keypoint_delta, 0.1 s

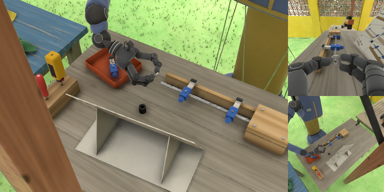R 7 956 914, 81 31 -50, -54 5 -84, 21, tips 0 -24 159, 15 20 160, -15 19 160. Camera 1043, -3 76 65, 100 4 0

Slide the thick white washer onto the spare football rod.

R503520502493490486509490511t500504498i500497499m500497499
